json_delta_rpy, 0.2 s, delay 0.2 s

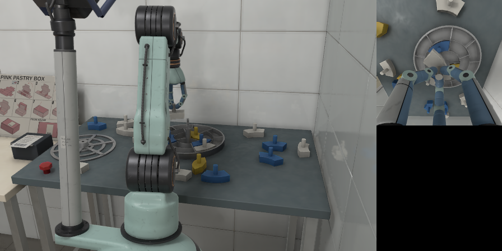R 425 71 170, -1 0 -100, 86 -50 -1, 9, tips 0 -13 146, 11 4 146, -11 7 146. Base. Camera -802 -294 600, 90 23 -37, 23 -97 -2

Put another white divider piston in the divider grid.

{"arm": {"position": {"x": 44.6, "y": 1.7, "z": -7.6}, "rotation": {"roll": 0.0, "pitch": 0.1, "yaw": -1.7}, "grip": 0.00, "index": {"index_x": -0.6, "index_y": 1.5, "index_z": 1.0}, "middle": {"middle_x": -0.2, "middle_y": -1.0, "middle_z": 0.0}}}
